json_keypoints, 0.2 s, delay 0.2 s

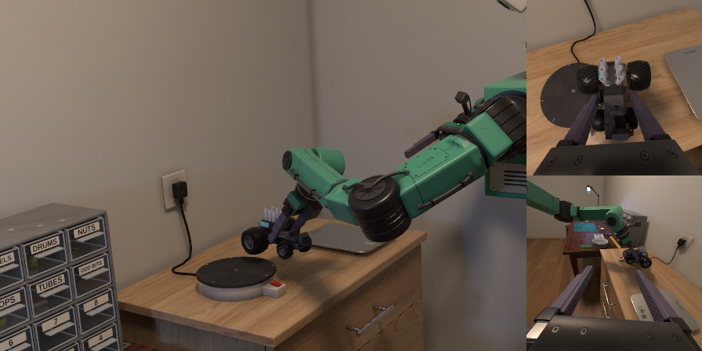R 352 -118 246, 32 90 -29, 94 -33 3, 80. L 581 144 105, 62 -15 -77, -23 -97 1, 57. Camera -348 1476 614, 58 -79 -22, -81 -58 -7
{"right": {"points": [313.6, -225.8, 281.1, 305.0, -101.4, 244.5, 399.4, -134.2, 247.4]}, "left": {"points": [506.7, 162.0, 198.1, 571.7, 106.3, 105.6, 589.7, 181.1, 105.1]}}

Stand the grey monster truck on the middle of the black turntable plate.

{"right": {"points": [313.4, -226.2, 281.0, 304.9, -101.7, 244.4, 399.3, -134.5, 247.4]}, "left": {"points": [555.8, 262.0, 193.1, 608.9, 197.5, 100.8, 639.4, 256.9, 100.9]}}
